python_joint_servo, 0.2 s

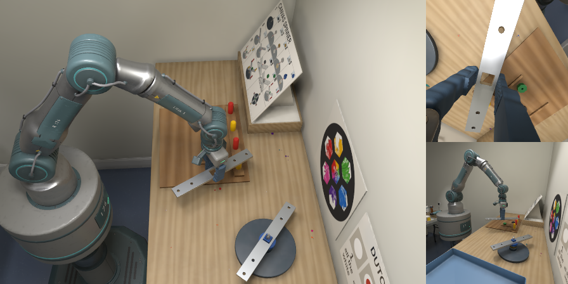R joints -6 31 107 5 44 -30, 543 71 138, -4 5 -100, -54 84 7, 37. Torso joints 263. Base. Camera 547 -657 1260, 0 60 -80, 100 0 0
arm.servo_j([-0.109, 0.534, 1.868, 0.082, 0.771, -0.521])
arm.gripper.move(0.037)
torso.move(0.263)
base.move(0.000, 0.000, 0.000)

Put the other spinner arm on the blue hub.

arm.servo_j([-0.018, 0.574, 1.748, 0.083, 0.837, -0.334])
arm.gripper.move(0.000)
